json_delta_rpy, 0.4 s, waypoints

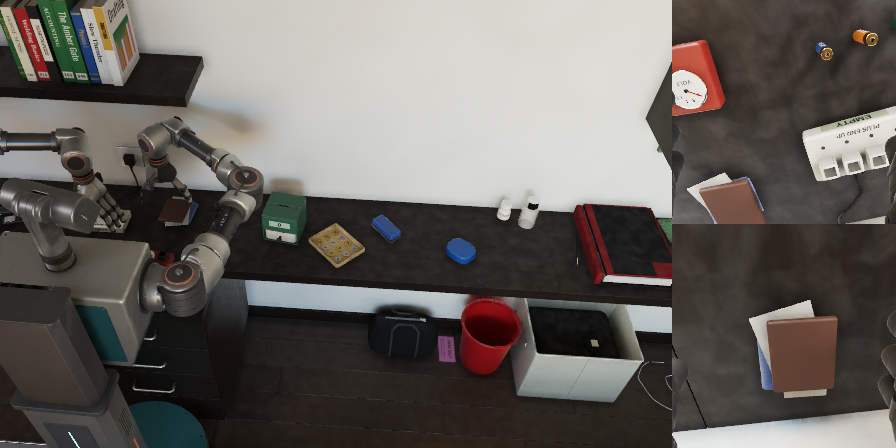R 580 -39 161, 1 1 -100, 4 100 1, 125, tips 0 -72 145, 23 71 147, 0 70 147, -23 71 147. L 453 134 183, 0 -1 -100, 36 93 -1, 126, tips 0 76 145, 23 -74 146, 0 -74 146, -23 -74 146. Base. Camera -785 -678 1476, 70 5 -71, 9 -100 2

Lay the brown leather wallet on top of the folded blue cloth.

{"right": {"position": {"x": -7.1, "y": -2.0, "z": 3.0}, "rotation": {"roll": -0.1, "pitch": 0.6, "yaw": -0.1}, "thumb": {"thumb_x": 0.0, "thumb_y": 0.2, "thumb_z": 0.1}, "index": {"index_x": 0.0, "index_y": -0.1, "index_z": 0.1}, "middle": {"middle_x": 0.0, "middle_y": -0.1, "middle_z": 0.1}, "ring": {"ring_x": 0.0, "ring_y": 0.2, "ring_z": 0.1}}, "left": {"position": {"x": 0.5, "y": 0.4, "z": -0.1}, "thumb": {"thumb_x": 0.0, "thumb_y": -0.3, "thumb_z": 0.1}, "index": {"index_x": 0.0, "index_y": 0.1, "index_z": 0.1}, "middle": {"middle_x": 0.0, "middle_y": -0.1, "middle_z": -0.3}, "ring": {"ring_x": 0.0, "ring_y": 0.1, "ring_z": 0.1}}}
